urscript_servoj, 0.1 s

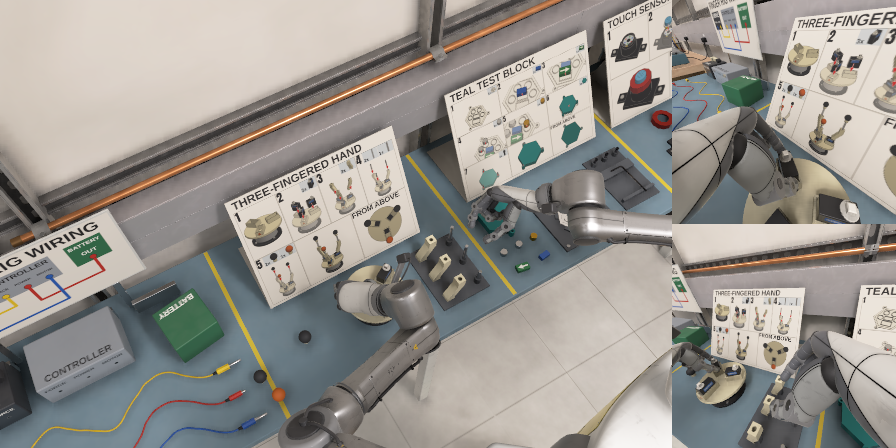R joints 12 51 -34 125 37 -47 70, 557 -182 194, 1 64 -77, 100 -2 0, 17, tips 15 27 134, 16 74 135, 7 47 80, -11 43 71. L joints 47 33 -83 99 7 -85 152, 653 89 92, 40 -30 -87, -59 -81 1, 21, tips 14 -25 134, 16 -74 135, 7 -49 68, -11 -46 60. Torso joints 874. Camera 130 446 1407, 44 -27 -85, -59 -81 -5
servoj([0.2137, 0.8958, -0.5862, 2.1804, 0.6431, -0.8191, 1.2244]) # right
rq_move(213) # right
set_thumb([0.015, 0.027, 0.134]) # right
set_index([0.016, 0.074, 0.135]) # right
set_middle([0.007, 0.047, 0.080]) # right
set_ring([-0.011, 0.043, 0.071]) # right
servoj([0.8257, 0.5684, -1.4417, 1.7213, 0.1149, -1.4915, 2.6605]) # left
rq_move(204) # left
set_thumb([0.014, -0.025, 0.134]) # left
set_index([0.016, -0.074, 0.135]) # left
set_middle([0.007, -0.049, 0.068]) # left
set_ring([-0.011, -0.046, 0.060]) # left
set_torso([0.874])

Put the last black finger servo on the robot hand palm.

servoj([0.2149, 0.8956, -0.5864, 2.1793, 0.6443, -0.8191, 1.2241]) # right
set_thumb([0.014, 0.027, 0.134]) # right
servoj([0.8252, 0.5674, -1.4415, 1.7198, 0.1164, -1.4911, 2.6600]) # left
set_thumb([0.014, -0.023, 0.134]) # left
set_index([0.016, -0.075, 0.135]) # left
set_middle([0.007, -0.049, 0.067]) # left
set_ring([-0.011, -0.045, 0.061]) # left
